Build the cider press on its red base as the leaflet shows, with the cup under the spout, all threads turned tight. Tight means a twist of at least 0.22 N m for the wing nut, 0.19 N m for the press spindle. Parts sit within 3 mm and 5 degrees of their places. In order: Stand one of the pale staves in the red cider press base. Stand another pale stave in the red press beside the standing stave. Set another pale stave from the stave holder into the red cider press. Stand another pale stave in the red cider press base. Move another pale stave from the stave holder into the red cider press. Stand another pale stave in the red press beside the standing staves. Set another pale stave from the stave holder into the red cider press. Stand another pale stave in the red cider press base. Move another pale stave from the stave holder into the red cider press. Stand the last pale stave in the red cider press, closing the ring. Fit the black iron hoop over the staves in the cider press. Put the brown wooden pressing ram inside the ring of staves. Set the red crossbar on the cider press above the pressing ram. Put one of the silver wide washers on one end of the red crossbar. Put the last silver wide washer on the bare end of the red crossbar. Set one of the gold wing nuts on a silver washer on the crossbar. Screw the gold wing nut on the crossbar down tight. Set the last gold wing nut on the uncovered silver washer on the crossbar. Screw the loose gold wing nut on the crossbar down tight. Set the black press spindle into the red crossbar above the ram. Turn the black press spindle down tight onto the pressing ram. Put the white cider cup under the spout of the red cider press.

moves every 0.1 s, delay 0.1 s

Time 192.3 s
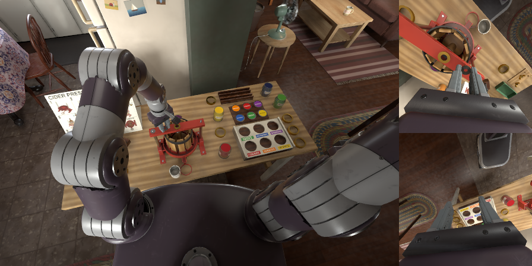C560 R608651300499600501400499498060e571540276 L467675357499600500426499433021e461562316

L564488528500506499500
L563489528500506499500
L558498525501505499500
L548508520501504499500
L529517512
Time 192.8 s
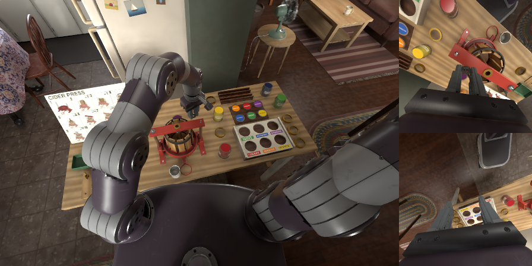C560 R608651300499600501400499498060e571540275 L497673370499600500420499440021e477572321

L512519505
L502514500501501499500
hold
L499500499
hold
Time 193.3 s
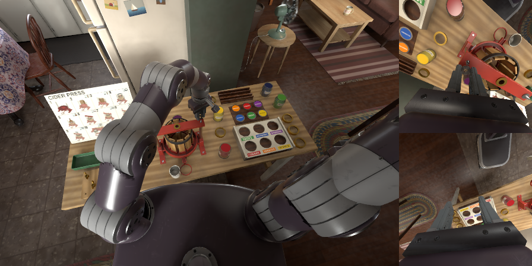C560 R608651300499600501400499498060e571540275 L501679372500600500419500441021e480577323

hold
hold
hold
hold
L498499498
L497499498
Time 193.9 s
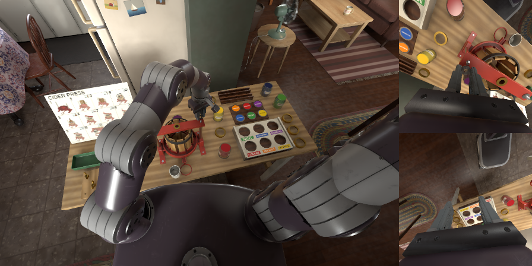C560 R608651300499600501400499498060e571540275 L501679372500600500419500441021e480577323

hold
hold
hold
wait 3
L501501495
L502503492
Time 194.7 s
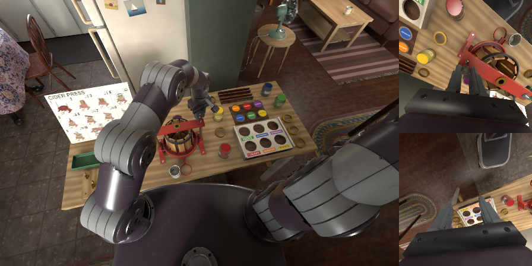C560 R608651300499600501400499498060e571540275 L500679371500600500419500441021e480577323

L502504492
L502504495
L501502497
L499501498
L499501498
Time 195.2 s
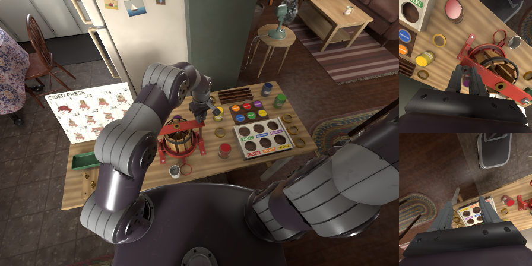C560 R608651300499600501400499498060e571540275 L502681369499600500419500441021e481577322

L499502499
L499502499
L499502499
hold
L499500499
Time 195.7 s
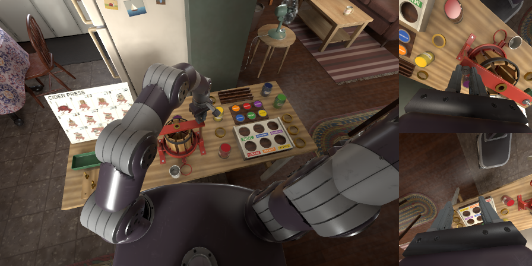C560 R608651300499600501400499498060e571540275 L502682369499600500419500441021e481578323

hold
hold
L499504499
L499507499500500500511
L499506499
hold
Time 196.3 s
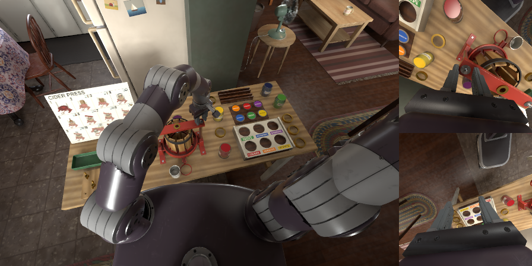C560 R608651300499600501400499498060e571540275 L502684369499600500419499441032e481580323

hold
L499497498
L499488499
L499477499
L498465499
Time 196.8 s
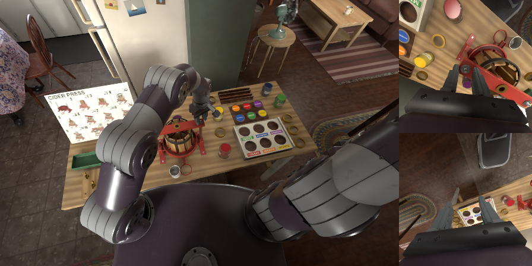C560 R608651300499600500400499498060e571540275 L502680369500600500419500441032e481577322

L494459497500500500484
L480467491500501500500
L463481484499502500500
L448497478499503500500
L439507475500504500500
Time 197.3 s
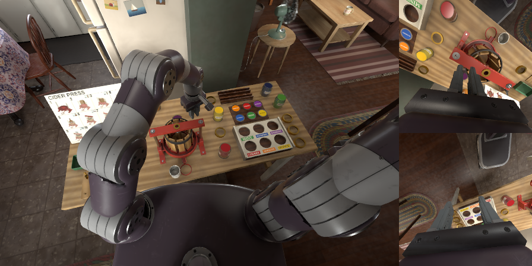C560 R608651300499600501400499498060e571540275 L488668364500600500417500444016e472564316

L436513473500504500500
L436513472499504500500
L436513472499504501500
L435513472500505501500
L435513472500505501500
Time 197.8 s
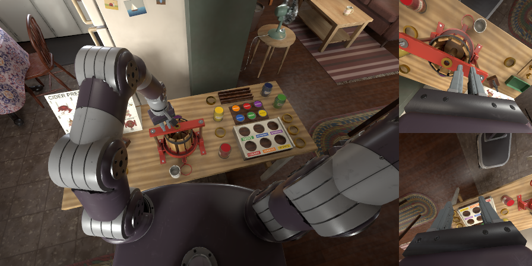C560 R608651300499600501400499498060e571540275 L456675350501600500413501450016e454559312

L435513472500504501500
L435514471499504501500
L435514472500504501500
L435514472500504501500
L435513471500504501500
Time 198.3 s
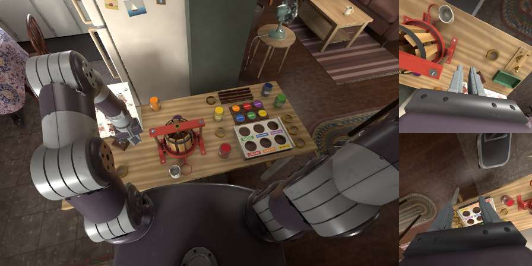C560 R608651300499600501400499498060e571540276 L424682336501600501410501457016e434562309

L435513471499504501500
L436514471499504501500
L436514472500504502500
L436513471500504502500
L436513471499505501500
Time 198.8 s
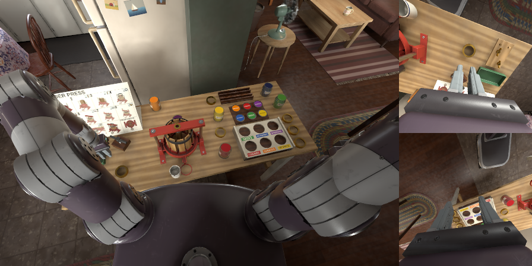C560 R608651300499600501400499498060e572540276 L392689322501600501407501464016e412569301

L436514471499505501500
L439518473500504501500
L446523475500504502500
L461531481
L476538489
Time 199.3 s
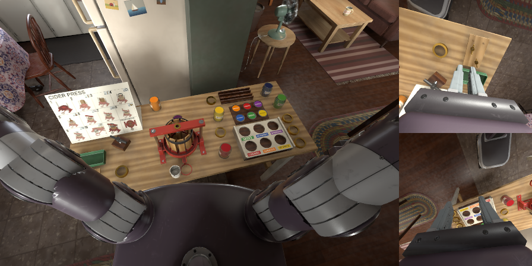C560 R608651300499600501400499498060e572540276 L364699310501600500404501471016e394583293

L489543495
L497545498
L500546499500500501500
L501545499
L501537499
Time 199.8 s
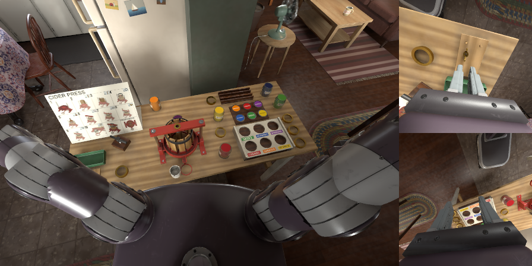C560 R608651300499600501400499498060e572540276 L361722309501600500404501471016e388604294

L502527499
L501515500
hold
hold
L501499499
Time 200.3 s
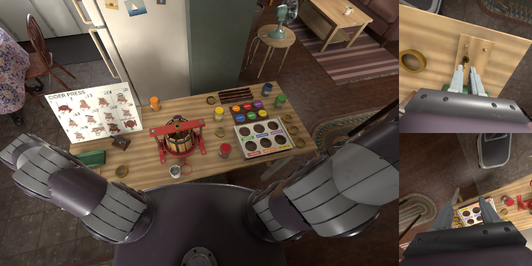C560 R608651300499600501400499498060e572540276 L361730309500600500404500471016e388611294

hold
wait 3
L501500500
L503500500
hold
hold
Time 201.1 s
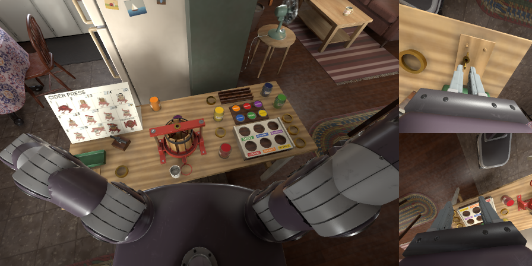C560 R608651300499600501400499498060e572540276 L361730309500600500404500471016e388611294

hold
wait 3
L502505493500501500500
L503511488500502500500
L503515490
L502516496
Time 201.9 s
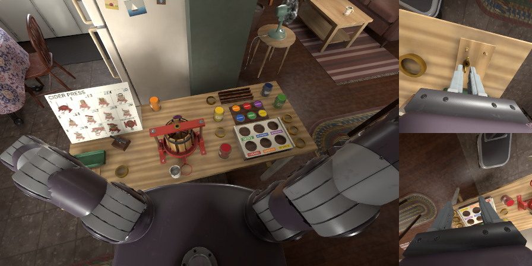C560 R608651300499600501400499498060e572540276 L362734306500600500404500473016e388614293

L501511499
hold
hold
L501499499500500501484
hold
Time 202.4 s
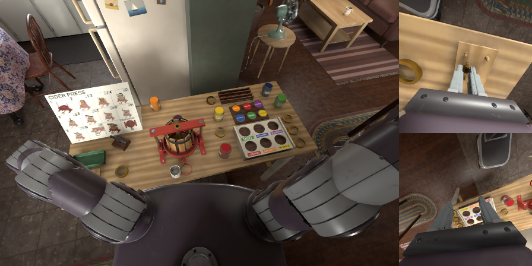C560 R608651300499600501400499498060e572540276 L362738306500600500404500473016e388617292

L500499499500500500500
hold
hold
L501499500
hold
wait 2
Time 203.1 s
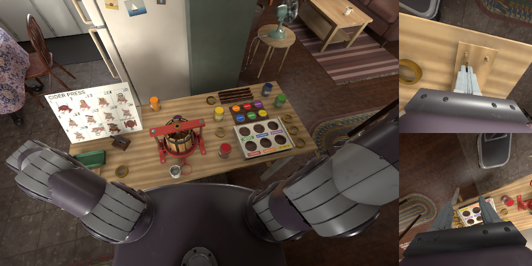C560 R608651300499600501400499498060e572540276 L362738306500600500404500473003e388617293

L500488500
L500475500
L500458500
L501445499
L500434499
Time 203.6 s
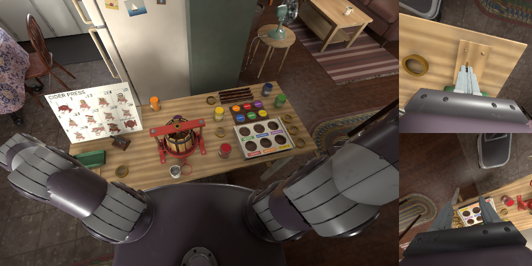C560 R608651300500600501400500498060e572540276 L362722306499600500404499473003e389602292

L502432500
L508432503
L517437507
L534452516
L550469524
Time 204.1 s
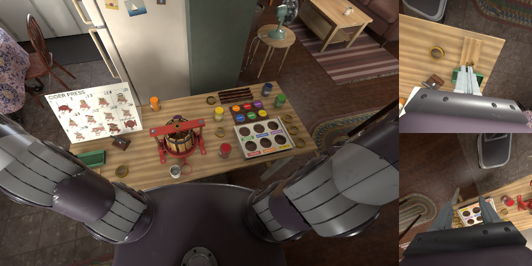C560 R608651300500600501400500498060e572540276 L369690309499600500404499473003e399573292

L560482529
L562487530
L563489530
L562489529
L563489529
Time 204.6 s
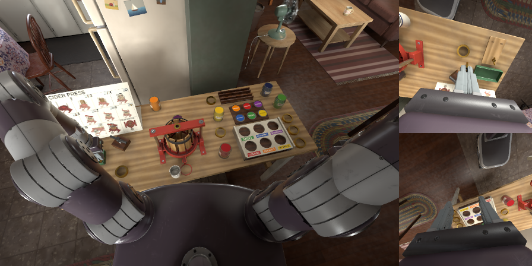C560 R608651300500600500400500498060e571540276 L400683324499600499404499473003e419563301

L563489529
L563489529
L563489530
L563489529
L563489529
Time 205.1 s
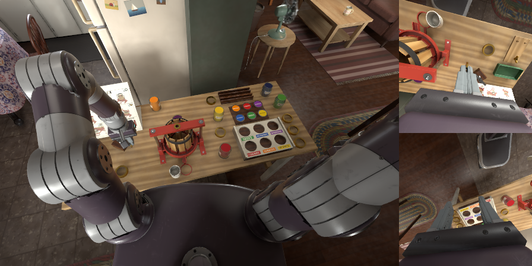C560 R608651300500600500400500498060e571540276 L432678339499600499404499473003e440559309

L563489529
L563489529
L563489529
L562488529
L562488529
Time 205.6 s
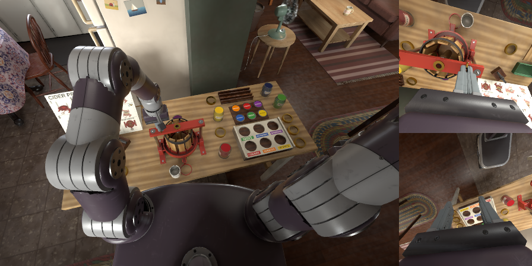C560 R608651300499600501400499498060e571540275 L463672355499600499404499473003e459560313

L562489528501500499500
L563489528
L561491527
L554500524
L544510520
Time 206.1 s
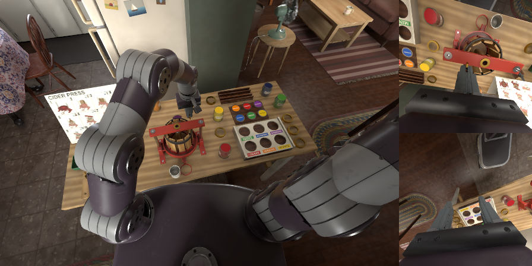C560 R608651300499600501400499498060e571540275 L494668369499600499404499473003e475568319

L527518512
L511520505
L502513500
L499505499
hold
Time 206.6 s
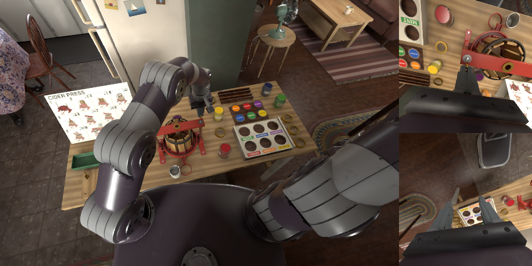C560 R608651300499600501400499498060e571540275 L501676373500600500404500473003e480576322

hold
hold
hold
hold
hold
L498499498
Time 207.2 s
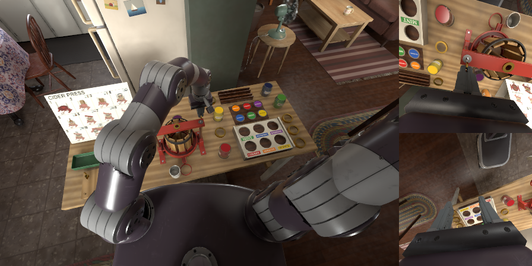C560 R608651300499600501400499498060e571540275 L501676373500600500404500473003e480576323

L497499498
hold
hold
hold
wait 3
L501500494
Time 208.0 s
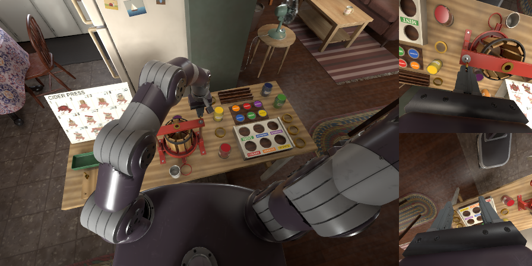C560 R608651300499600501400499498060e571540275 L501676372500600500404500473003e479576323

L502502490
L502503489
L502503491500500499500
L501502495
L499501498
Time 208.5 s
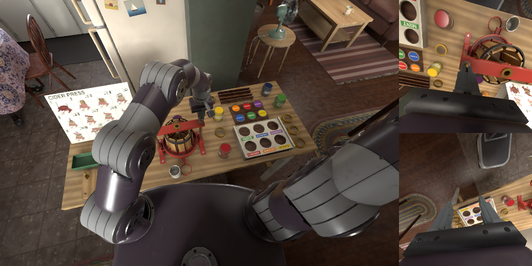C560 R608651300499600501400499498060e571540275 L502677369500600500404500473003e480575321

L499502499
L499504499
L499504499
L499504499500503500500
L500502499500519500500
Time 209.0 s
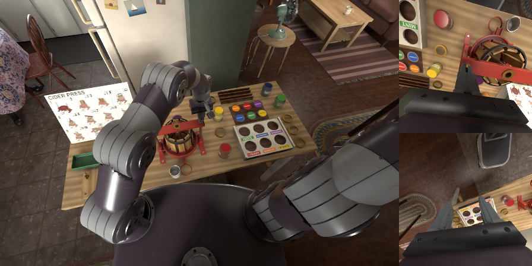C560 R608651300499600501400499498060e571540275 L502680369500600500403500474003e480577322

L500500499500537500500
L500499498500546500500
L500499498500548500500
L500499498500548500500
L500499498500545500500
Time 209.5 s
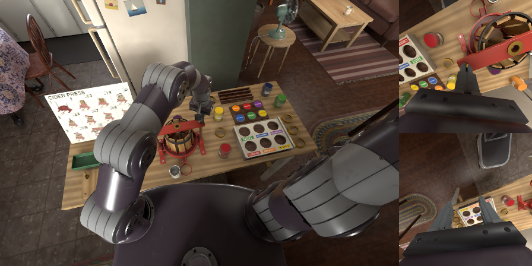C560 R608651300499600501400499498060e571540275 L502680369500600500413500549003e481577322

L500499498500529500500
hold
L500498499500502499500
hold
hold
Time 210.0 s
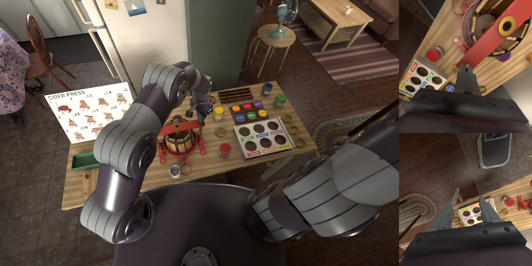C560 R608651300499600501400499498060e571540275 L502680369500600500429500570003e481577322

L500499498500499500540
L500499498500499500540
L499499499500500500535
hold
hold
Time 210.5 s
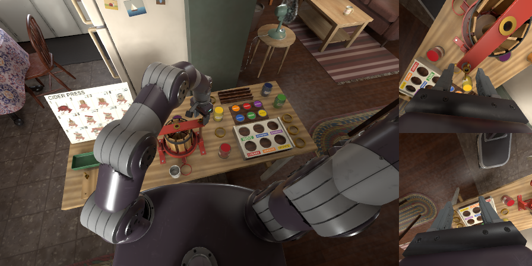C560 R608651300499600501400499498060e571540275 L502680369500600500429500570056e481577322

hold
L496499498500499500500
L481498494500494500500
L466498491500490500500
L464498499500488500500
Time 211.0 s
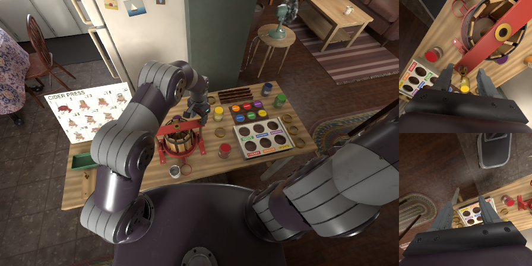C560 R608651300499600500400499498060e571540275 L495680367500600500424500564056e477574321

L473499511500487500500
L490500523500487500500
L504500530500488500500
L517500526501488500500
L525500516501487500500
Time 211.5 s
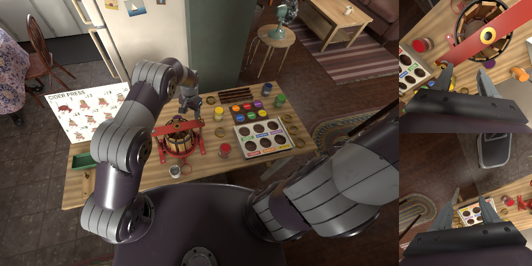C560 R608651300499600501400499498060e571540275 L493680378500600500411500546056e475580326

L524500496501487500500
L518498478501487500500
L507498464501487499500
L494499459500488499500
L481500465499488500500
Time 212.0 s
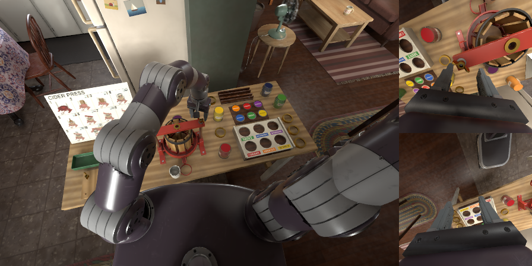C560 R608651299499600500400499498060e571540275 L499680367500600501403500524056e479575321

L473499479499488500500
L472500498499488500500
L477500515499488500500
L489500528500487500500
L501499532500487500500
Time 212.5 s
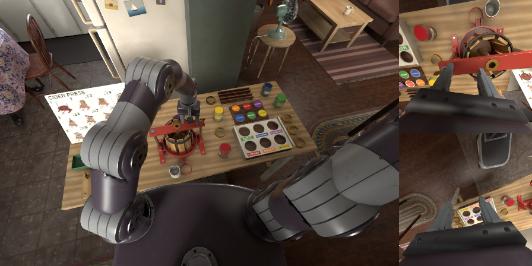C560 R608651300499600501400499498060e571540276 L489680368500600500400500502056e473574323

L514499525501487500500
L522500510501488500500
L525499490501488500500
L523498473501487500500
L514499462500487500500
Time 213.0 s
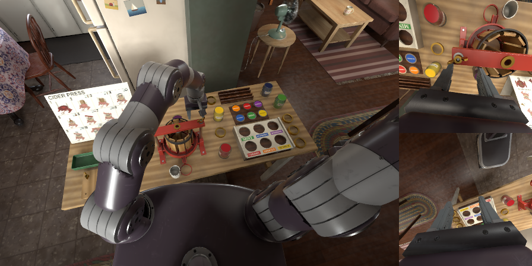C560 R608651299499600500400499498060e571540275 L499680370500600501402500479056e479577322

L502499459500488499500
L487499469500488499500
L476500483499488499500
L472500503499488500500
L474500519499488500500
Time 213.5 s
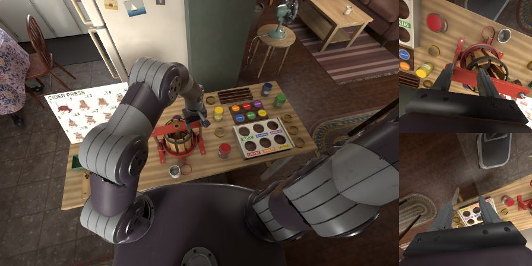C560 R608651300499600501400499498060e571540276 L492680359501600500409501458056e475570318

L485500529500487500500
L498499530500487500500
L515499519500488501500
L527499505501488500500
L532499488501487500500
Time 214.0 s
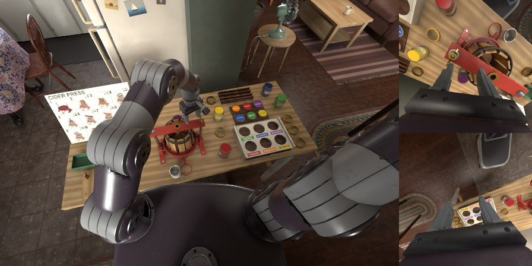C560 R608651300499600500400499498060e571540275 L495680370500600499421500438055e477576323

L530499474501487500500
L520500466501488500500
L505499465500488499500
L487499475499488499500
L474500489499488499500
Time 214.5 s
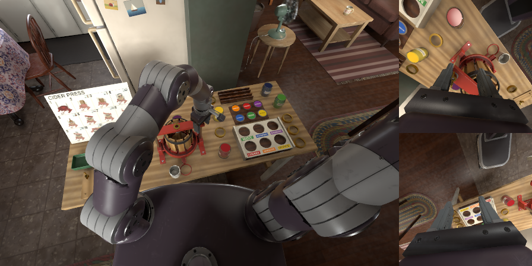C560 R608651300499600501400499498060e570540275 L501680356500600501437500422056e480571316

L468500505500488500500
L471500517500487500500
L485499525500487500500
L501500525500488500500
L519499517500488500500
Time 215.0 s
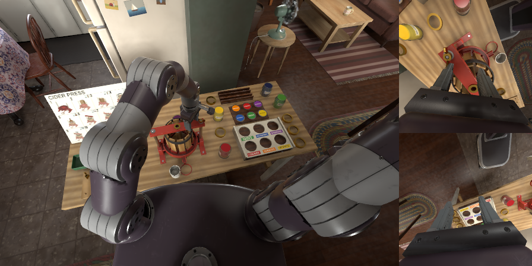C560 R608651300499600501400499498060e571540276 L492681365501600500456500410055e476573321

L533499506501487500500
L538499493501487500500
L535499482501489500500
L521499484500493500500
L507499492
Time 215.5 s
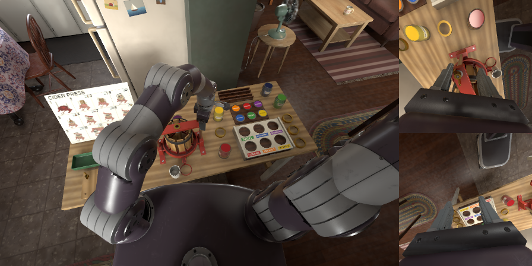C560 R608651300499600501400499498060e571540275 L508681362499600500475500403056e484575318

hold
hold
hold
hold
L494499506
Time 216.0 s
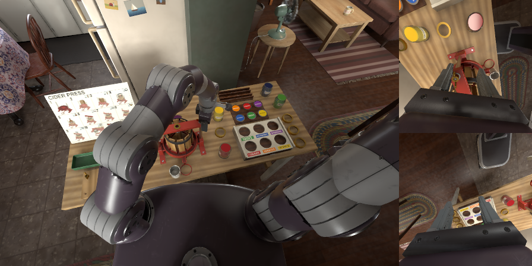C560 R608651300499600500400499498060e571540275 L508681362500600500476500403056e484575318

L489499514500500500489
L485499516
L485499514
L489500507
hold
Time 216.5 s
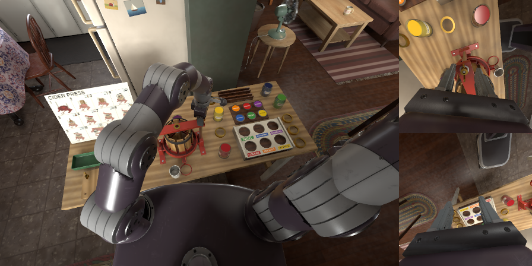C560 R608651300499600500400499498060e571540275 L502681368500600499476499403045e481577322

hold
L500498498501500500460
L499499499501500500460
L499499499500500500470
hold
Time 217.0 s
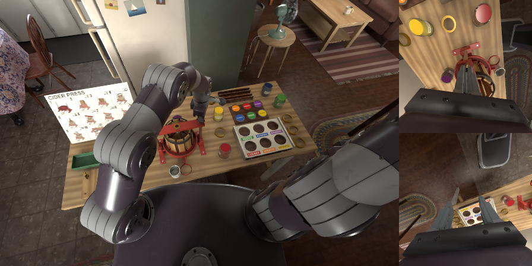C560 R608651300499600501400499498060e571540275 L502681369500600500476500403003e481577322

hold
hold
L498500498500503499500
L498500498500517500500
L498500499500533500500
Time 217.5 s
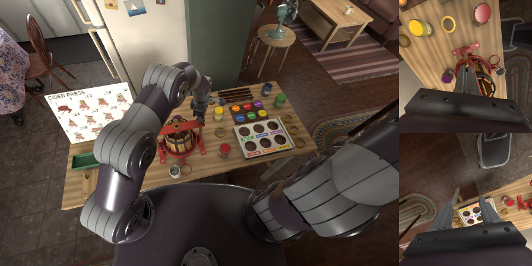C560 R608651300499600501400499498060e571540275 L502681369500600500467500406003e481577322

L498500499500542500500
L499500499500544500500
L499500499500544500500
L499500499500543500500
L499500500500543500500
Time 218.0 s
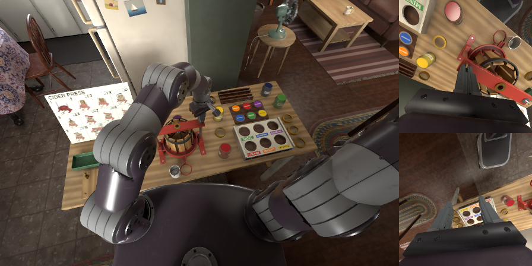C560 R608651300499600501400499498060e571540276 L502681369500600500410501456003e481577322

L499500500500543500500
L500500500500544500500
L500500500500544500500
L500500500500543500500
L500500500500543500500
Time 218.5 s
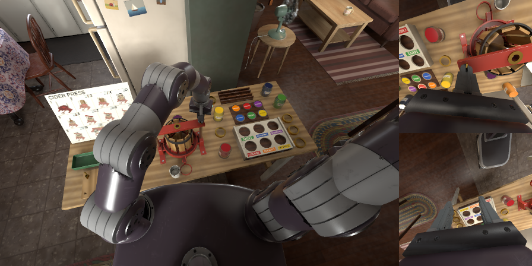C560 R608651300499600501400499498060e571540276 L502681369501600500405501532003e481577322

L501500500500543501500
L501499500500544501500
L501499500500544500500
L501499499500542500500
L500499499500497500500
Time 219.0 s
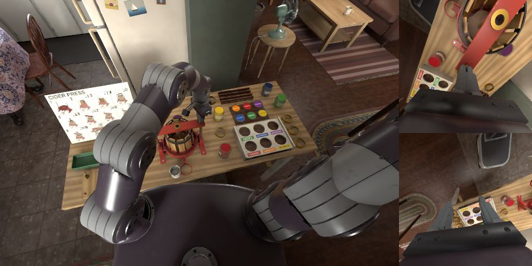C560 R608651300499600501400499498060e571540275 L502681369500600500454500589003e481577322

hold
L500499499500487500500
hold
hold
L500499499500506500500
